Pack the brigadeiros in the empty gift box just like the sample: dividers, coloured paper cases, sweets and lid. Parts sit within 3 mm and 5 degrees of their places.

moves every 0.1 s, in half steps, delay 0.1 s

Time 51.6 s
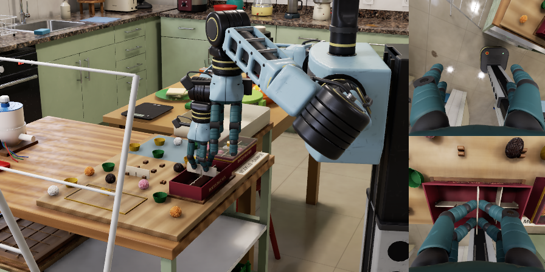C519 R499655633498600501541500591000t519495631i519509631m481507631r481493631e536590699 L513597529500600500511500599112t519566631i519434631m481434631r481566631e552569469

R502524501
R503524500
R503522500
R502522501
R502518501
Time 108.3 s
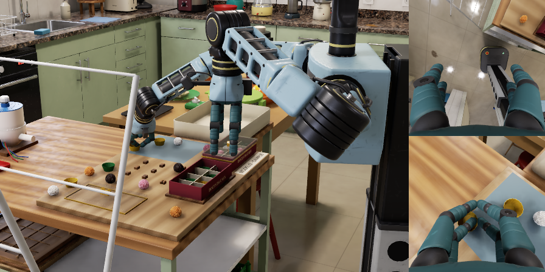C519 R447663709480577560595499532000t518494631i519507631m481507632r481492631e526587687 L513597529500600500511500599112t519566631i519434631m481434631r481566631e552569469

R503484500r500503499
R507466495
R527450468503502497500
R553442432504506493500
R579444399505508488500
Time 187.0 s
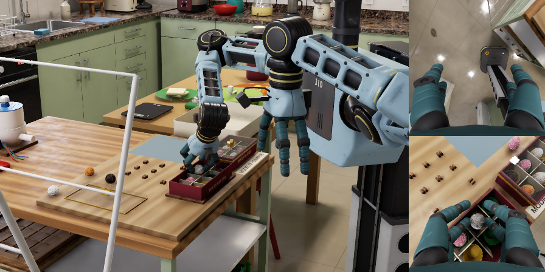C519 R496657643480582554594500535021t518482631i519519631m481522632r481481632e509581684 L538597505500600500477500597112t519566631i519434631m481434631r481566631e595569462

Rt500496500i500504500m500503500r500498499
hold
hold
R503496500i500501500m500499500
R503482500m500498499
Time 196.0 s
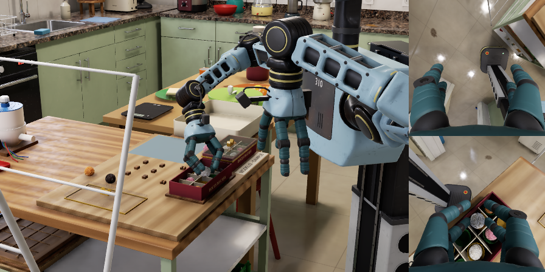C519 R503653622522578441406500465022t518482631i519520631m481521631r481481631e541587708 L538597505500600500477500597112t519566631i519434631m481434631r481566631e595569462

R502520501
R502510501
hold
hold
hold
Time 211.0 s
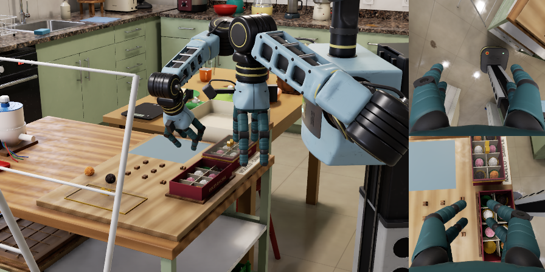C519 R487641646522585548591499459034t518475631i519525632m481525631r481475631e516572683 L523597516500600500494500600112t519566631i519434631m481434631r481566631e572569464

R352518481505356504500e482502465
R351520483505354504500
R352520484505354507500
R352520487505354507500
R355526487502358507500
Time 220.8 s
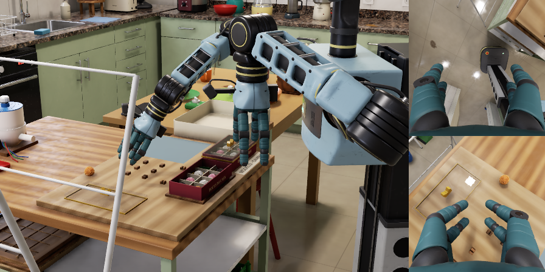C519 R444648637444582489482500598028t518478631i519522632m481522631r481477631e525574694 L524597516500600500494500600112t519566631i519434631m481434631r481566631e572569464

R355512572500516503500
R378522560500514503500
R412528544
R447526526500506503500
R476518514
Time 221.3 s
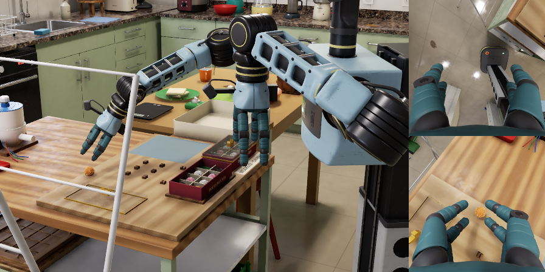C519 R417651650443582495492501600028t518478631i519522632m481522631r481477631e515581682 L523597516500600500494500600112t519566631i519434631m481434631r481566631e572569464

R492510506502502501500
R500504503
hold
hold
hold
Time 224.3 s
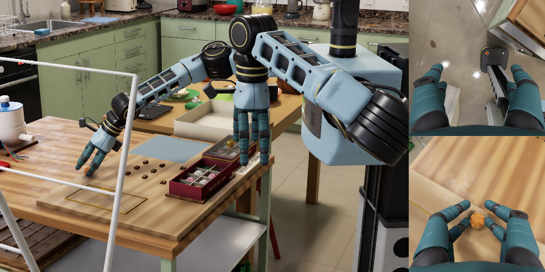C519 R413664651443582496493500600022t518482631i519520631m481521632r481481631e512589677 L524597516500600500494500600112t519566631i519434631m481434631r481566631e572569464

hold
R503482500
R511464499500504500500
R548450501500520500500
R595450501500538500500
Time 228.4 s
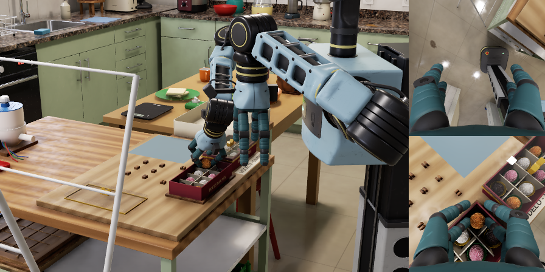C519 R501657654482582554595500532022t518482631i519520631m481521631r481481631e522579692 L524597516500600500494500600112t519566631i519434631m481434631r481566631e572569464

Rt500497500i500503500m500503500r500498500
Ri500501500
Rm500502500
R502496501t500499500
R502482501m500502500
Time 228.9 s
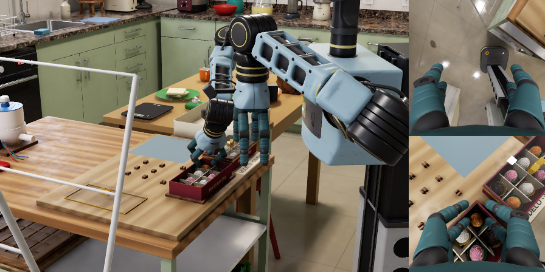C519 R501657654482582554595500532026t518479631i519522631m481523631r481479631e522579692 L524597516500600500494500600112t519566631i519434631m481434631r481566631e572569464

R502462501499506502500
R494440495496532499500
R486428489493564499500t500499500m500500499r500499500e495474491
R477434481487598500500m500498500e487478479
R470448473484622500500i500501500
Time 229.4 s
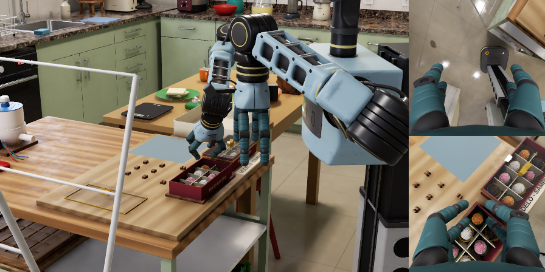C519 R501650653489583555598500519027t518478631i519522631m481524631r481479631e523577692 L524597516500600500494500600112t519566631i519434631m481434631r481566631e572569464

R467460470483636504500
R469464472484640507500
R470466473485642511500
R472468474487642513500
R472468474490644515500
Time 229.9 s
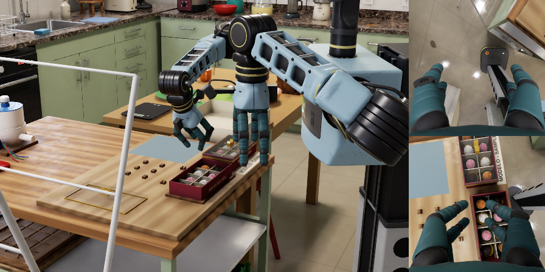C519 R495641647529589536577501436028t518478631i519522631m481522631r481478632e521576690 L523597516500600500494500600112t519566631i519434631m481434631r481566631e572569464

R472468477492642516500e525494529
R474468475496640517500
R477470478499634517500
R483476480500610513500
R486482486500582510500
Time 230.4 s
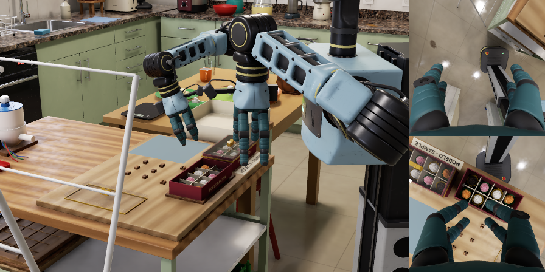C519 R490635641535594498491501400029t518478631i519522631m481522631r481478632e526575695 L524597516500600500494500600112t519566631i519434631m481434631r481566631e572569464

R492490491501548506500
hold
hold
R503498500
hold
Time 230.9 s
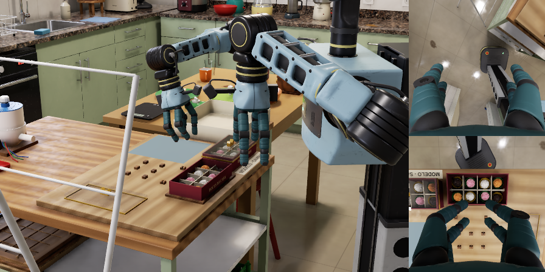C519 R487633639528595486456500410029t518478631i519522631m481522631r481478632e528575698 L524597516500600500494500600112t519566631i519434631m481434631r481566631e572569464

hold
R502498501500500500500
hold
hold
R503500500
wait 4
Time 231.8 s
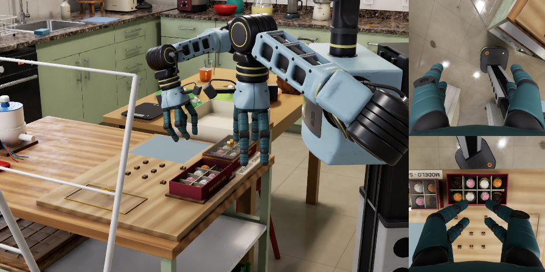C519 R488633639528595486456500410029t518478631i519522631m481522631r481478632e529575698 L524597516500600500494500600112t519566631i519434631m481434631r481566631e572569464

Rt500510501i500498503m500498502r500502502
Rt500525501i500494506m500496506r500502505
Rt500542495i500491508m500493508r500505508
Rt500548485i500489506m500490506r500512506
Rt500536484r500510504
Ri500490500r500508501
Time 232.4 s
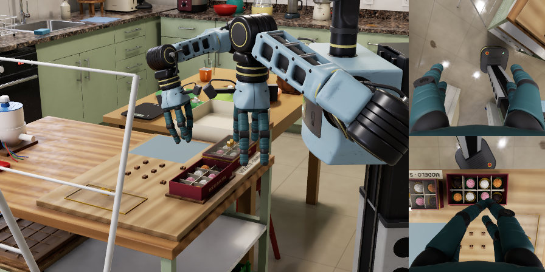C519 R488633639528595486456500410000t518515631i519524640m481516639r481484639e529575698 L524597516500600500494500600112t519566631i519434631m481434631r481566631e572569464

Rt500513491i500491500m500496500r500503500
Rt498506495i500485498m500498499r500507496
Rt493499498i500484490m500498491r500501489
Rt488488502i500481476m500497477r500499477
Rt486485501i500487468m500502471r500495470
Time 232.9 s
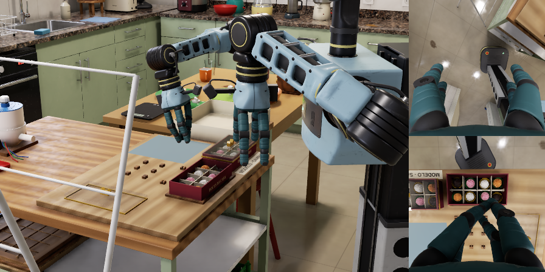C519 R488633639528595486456500410000t515516630i519525639m481509636r481493635e529575698 L524597516500600500494500600112t519566631i519434631m481434631r481566631e572569464

Rt491487501i500491473m500504476r500495475
Ri500498481
Rt497496500i500502494m500504494r500499493
Rt498499500i500502497m500503497r500499497
Rt498500500i500500497m500501497r500499498
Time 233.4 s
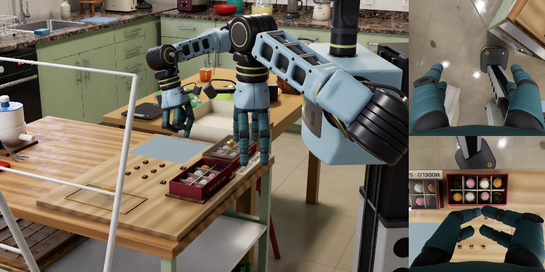C519 R488633639528595486456500410000t503501631i519515609m481512609r481488607e529575698 L524597516500600500494500600112t519566631i519434631m481434631r481566631e572569464

R503502497500490503500i500499497m500500497
R505508491502476507500t499500500
R508518481504450514500t499499501i500499499
R511528471505426519500i500499499
R513534462504408524500
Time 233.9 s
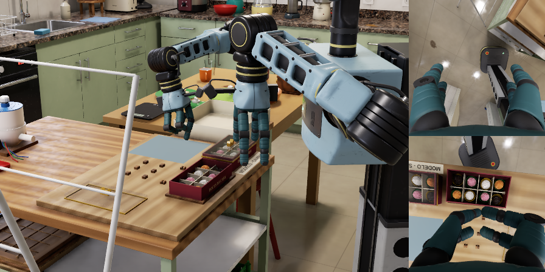C519 R488635637526596492470500404000t502500632i519514606m481512606r481487605e527575697 L524597516500600500494500600112t519566631i519434631m481434631r481566631e572569464

R516538459501396527500e478498477
R517540457497390529500
R517544457493388528500
R516552462490394525500
R515562466488404521500
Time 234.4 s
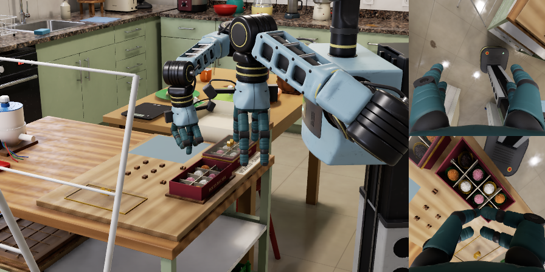C519 R490643629508600504540500409000t501500632i519513606m481512606r481487605e523575693 L524597516500600500494500600112t519566631i519434631m481434631r481566631e572569464

R512562476491432514500
R507556488494462508500
R504536495
R503520500
hold
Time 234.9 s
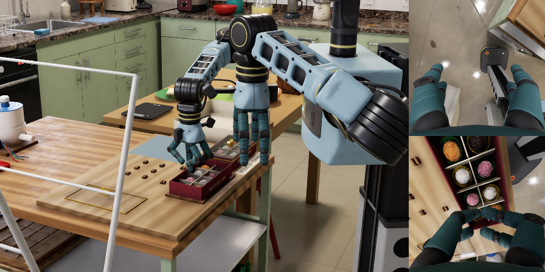C519 R491653625500600500571500429000t501500632i519513606m481512606r481487605e522580693 L524597516500600500494500600112t519566631i519434631m481434631r481566631e572569464

hold
hold
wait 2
R504510501
R504522501
R504530501
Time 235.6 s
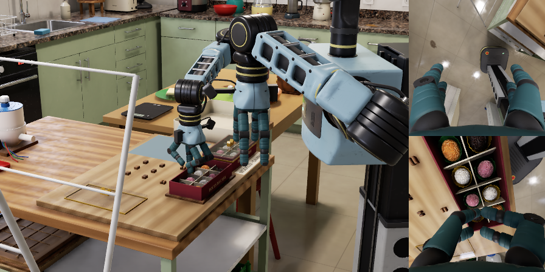C519 R492655625500600500571500429000t501500632i519513606m481512606r481487605e523581693 L524597516500600500494500600112t519566631i519434631m481434631r481566631e572569464

R504532501
R503524503e495504493
hold
hold
R501500506
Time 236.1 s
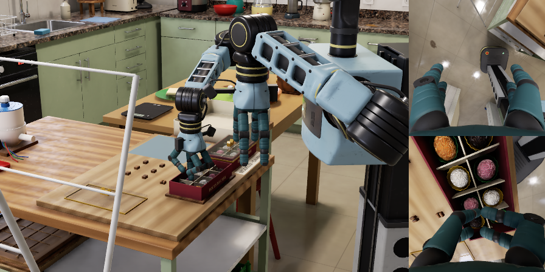C519 R492660626500600500571500429000t501500632i519513606m481512606r481487605e522582692 L524597516500600500494500600112t519566631i519434631m481434631r481566631e572569464

R501500508
R500500510
hold
hold
R503498500
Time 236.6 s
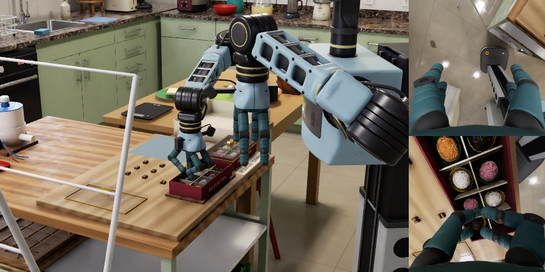C519 R492660627500600500571500429000t501500632i519513606m481512606r481487605e522582693 L524597516500600500494500600112t519566631i519434631m481434631r481566631e572569464

R503494497
R503486497
R503476497
R503462497
R504456495
R504464495
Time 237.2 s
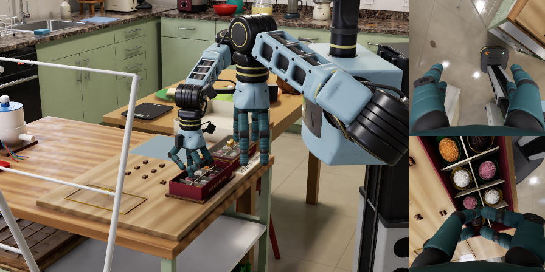C519 R492657626500600500571500429000t501500632i519513606m481512606r481487605e523581693 L524597516500600500494500600112t519566631i519434631m481434631r481566631e572569464

hold
hold
hold
hold
R500498500500488500500
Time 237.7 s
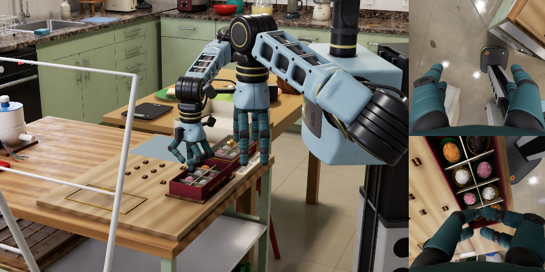C519 R492652625500600500571500429000t501500632i519513606m481512606r481487605e523579693 L524597516500600500494500600112t519566631i519434631m481434631r481566631e572569464

R499498502500472500500
R497500500500444500500
R497500500500418500500
R496500499500398500500e495494493
R494500501500386500500
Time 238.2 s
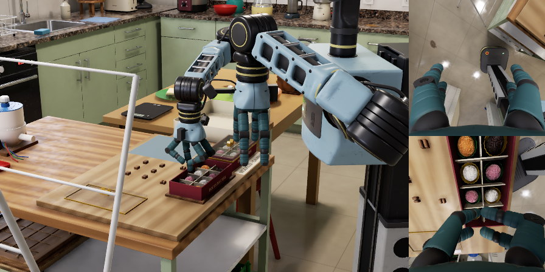C519 R491652625500600500589500455000t501500632i519513606m481512606r481487605e523580693 L524597516500600500494500600112t519566631i519434631m481434631r481566631e572569464

R493500499500380500500
R493500499500378500500
R496498499499376502500
R496498499499376502500
R494498501499376502500e497498495
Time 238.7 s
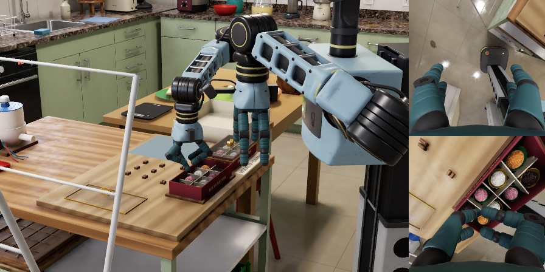C519 R490652625500600500594500534000t501500632i519513606m481512606r481487605e522579692 L524597516500600500494500600112t519566631i519434631m481434631r481566631e572569464

R493500499500376500500
R493500499500376500500
R493500499500376500500
R496500499500376500500
R494500501500376500500
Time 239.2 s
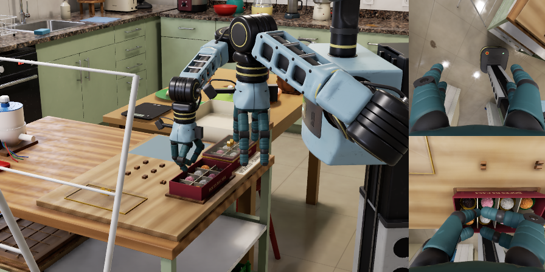C519 R488653625500600500537500593000t501500632i519513606m481512606r481487605e521579691 L524597516500600500494500600112t519566631i519434631m481434631r481566631e572569464

R494500501499376502500e497496495
R493500499499378502500
R493498499499380502500
R496500499500388500500
R496502499500408500500
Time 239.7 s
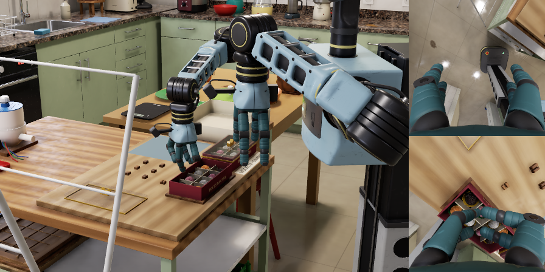C519 R486653624500600500456500590000t501500632i519513606m481512606r481487605e521579691 L524597516500600500494500600112t519566631i519434631m481434631r481566631e572569464

R497506500500432500500
R499506502500460500500
hold
hold
hold
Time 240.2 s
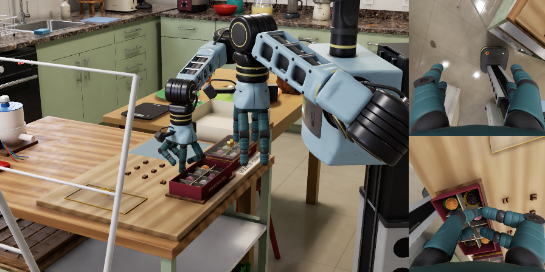C519 R486654624500600500426500567000t501500632i519513606m481512606r481487605e520580690 L524597516500600500494500600112t519566631i519434631m481434631r481566631e572569464

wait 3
R501504498
R501510496
R501522496
R501532498
R502532501
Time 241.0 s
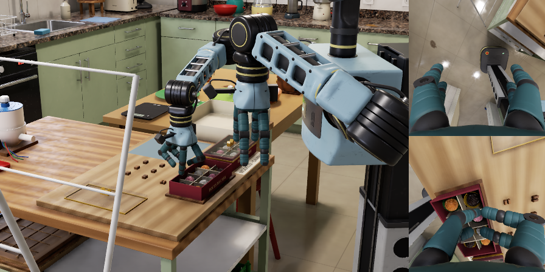C519 R486655624500600500426500567000t501500632i519513606m481512606r481487605e520581689 L524597516500600500494500600112t519566631i519434631m481434631r481566631e572569464

R502526501
R502516501
hold
R503502500
R503500497
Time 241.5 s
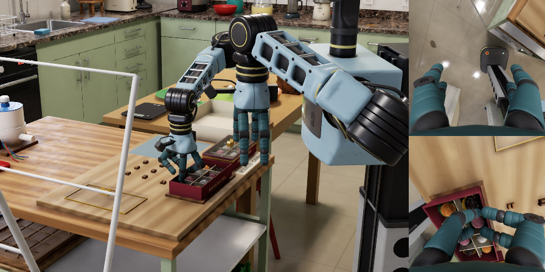C519 R486660624501600500426500567000t501500632i519513606m481512606r481487605e519583689 L524597516500600500494500600112t519566631i519434631m481434631r481566631e572569464

hold
R503500497
R503500497
hold
R502498501
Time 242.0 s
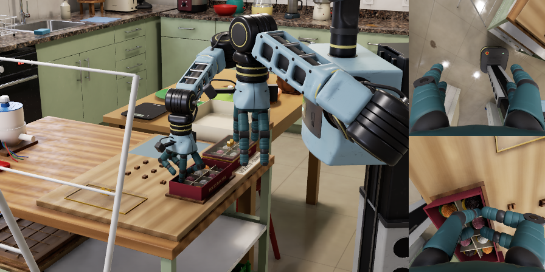C519 R486660623500600500426500567000t501500632i519513606m481512606r481487605e519583688 L524597516500600500494500600112t519566631i519434631m481434631r481566631e572569464

R500494503
R502486504
R502476504
R502462504
R502456504
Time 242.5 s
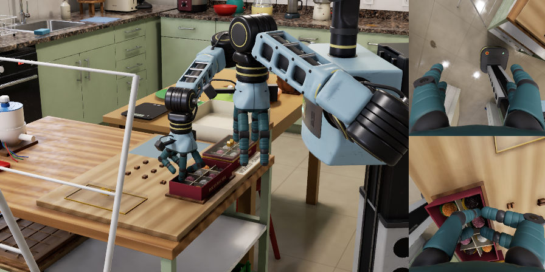C519 R486659623500600500426500567000t501500632i519513606m481512606r481487605e519582689 L524597516500600500494500600112t519566631i519434631m481434631r481566631e572569464

R502464504e505478504
R502478504e503484503
hold
hold
hold
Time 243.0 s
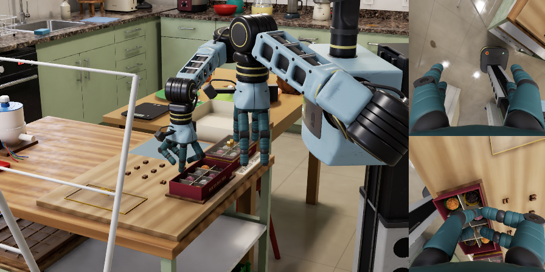C519 R486653624500600500426500567000t501500632i519513606m481512606r481487605e520579690 L524597516500600500494500600112t519566631i519434631m481434631r481566631e572569464

hold
R504498501500486500500
R510498500500472500500
R517498501500444500500
R526498503500418500500
R530498504500396500500
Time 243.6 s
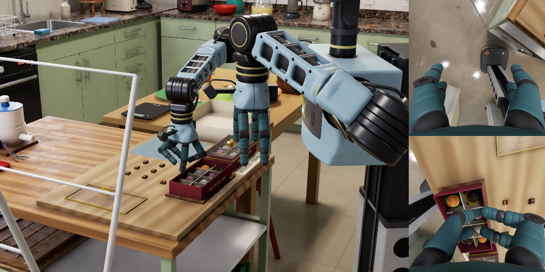C519 R487652624500600500418500557000t501500632i519513606m481512606r481487605e520579690 L524597516500600500494500600112t519566631i519434631m481434631r481566631e572569464

R535500505500384500500
R536500504500380500500e508498509
R536500504500378500500e510496510
R534500502500380500500e508496509
R533500504500388500500e510498510
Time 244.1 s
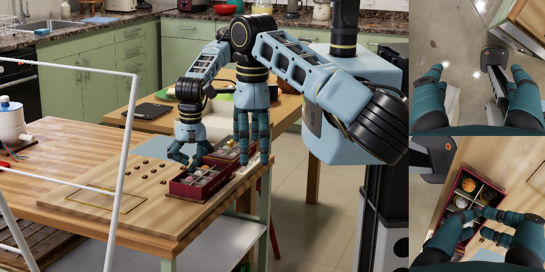C519 R493652624500600500401500485000t501500632i519513606m481512606r481487605e522579692 L524597516500600500494500600112t519566631i519434631m481434631r481566631e572569464

R527502502500408500500
R522506502500434500500
R514506501501460498500
hold
hold
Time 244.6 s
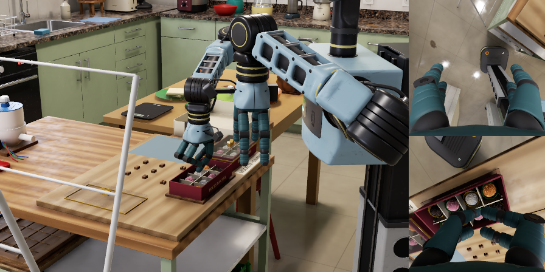C519 R497653625500600500426500432000t501500632i519513606m481512606r481487605e524579694 L524597516500600500494500600112t519566631i519434631m481434631r481566631e572569464

R502500501
hold
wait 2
R503506500
R503512500
R503524500
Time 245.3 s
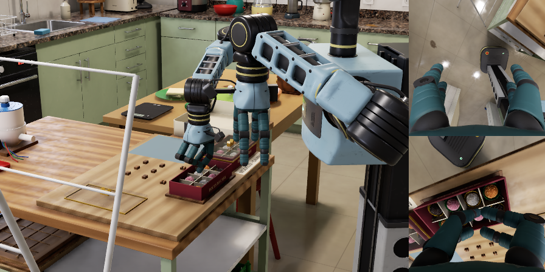C519 R498653625500600501429501430000t501500632i519513606m481512606r481487605e523579694 L524597516500600500494500600112t519566631i519434631m481434631r481566631e572569464

R501532498
R502532501
R502526501
hold
hold
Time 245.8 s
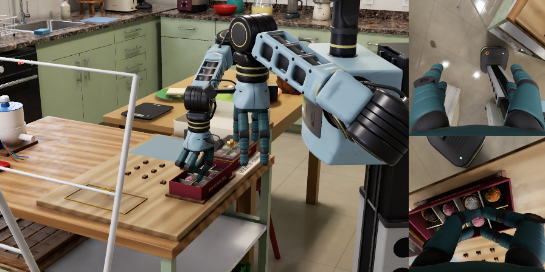C519 R498659624500600501429501430000t501500632i519513606m481512606r481487605e522582693 L524597516500600500494500600112t519566631i519434631m481434631r481566631e572569464

R504502501
R507500501
R507500501
R509500502
hold
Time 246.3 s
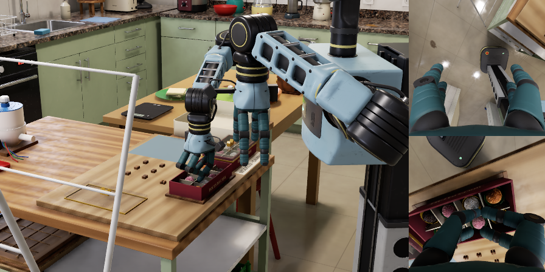C519 R498660624500600501429501430000t501500632i519513606m481512606r481487605e522582693 L524597516500600500494500600112t519566631i519434631m481434631r481566631e572569464

hold
R502498501
R500494500
R497486500
R497476500
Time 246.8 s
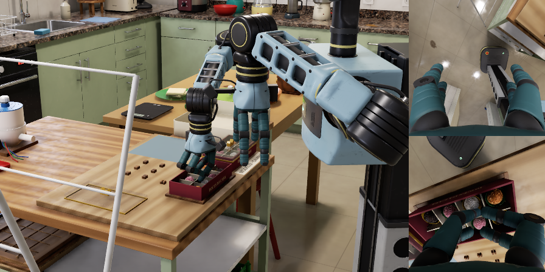C519 R499660624500600501429501430000t501500632i519513606m481512606r481487605e523582693 L524597516500600500494500600112t519566631i519434631m481434631r481566631e572569464

R497464500
R497456500
R499464502
hold
hold
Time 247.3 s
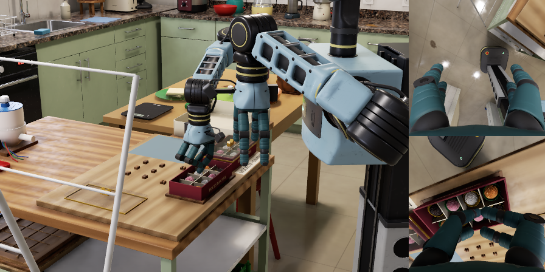C519 R498653624500600501429501430000t501500632i519513606m481512606r481487605e523580694 L524597516500600500494500600112t519566631i519434631m481434631r481566631e572569464

hold
hold
R503498503500512500500
R505498504499528502500
R509498508499556502500e506496505
R512500510500582500500e508496509
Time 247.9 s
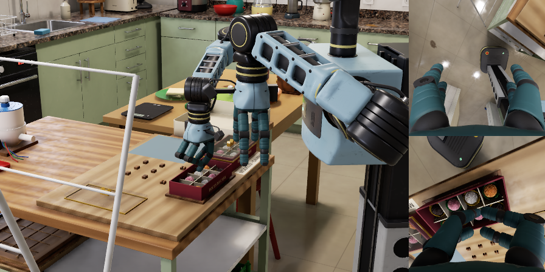C519 R498652625500600501425500434000t501500632i519513606m481512606r481487605e524580694 L524597516500600500494500600112t519566631i519434631m481434631r481566631e572569464

R516500516500604500500e513498513
R517500517500616500500e514500514
R517500517500620500500
R517500517500622500500
R517500517500624500500
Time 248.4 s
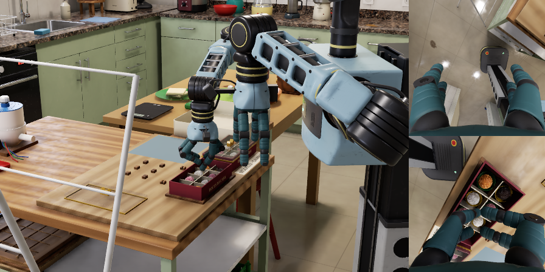C519 R500652627500600500400500494000t501500632i519513606m481512606r481487605e526579697 L524597516500600500494500600112t519566631i519434631m481434631r481566631e572569464

R517500517500624500500
R517500517500624500500
R517500517500626500500e519502518
R517500517500626500500e519500518
R517498517500626500500e518502515
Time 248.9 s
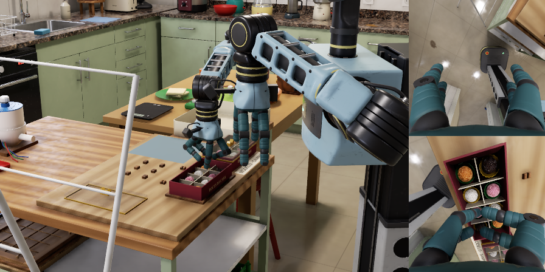C519 R503653630500600500429500571000t501500632i519513606m481512606r481487605e530581700 L524597516500600500494500600112t519566631i519434631m481434631r481566631e572569464

R517500517500624500500e518502515
R517500517500624500500e520506517
R517500517500624500500e518504512
R517500517500624500500e518504512
R517500517500624500500e520504514
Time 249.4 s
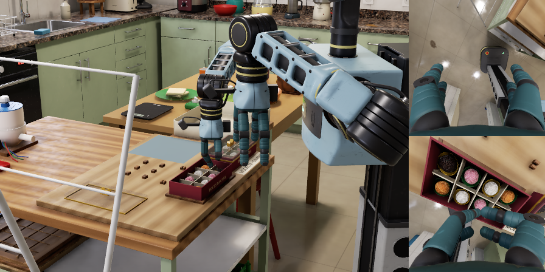C519 R506653634500600500507500600000t501500632i519513606m481512606r481487605e534581703 L524597516500600500494500600112t519566631i519434631m481434631r481566631e572569464

R517500517500624500500e520504514
R517500517500624500500
R517500517500626500500
R517500517501626498500
R517500517501624498500
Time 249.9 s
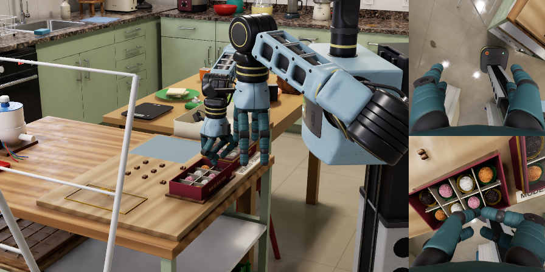C519 R509653637500600499579501561000t501500632i519513606m481512606r481487605e538582706 L524597516500600500494500600112t519566631i519434631m481434631r481566631e572569464

R517498517500624500500
R516498516500624500500e521502509
R516500516500622500500e521502512
R516502516500614500500e519500508
R513504513500592500500
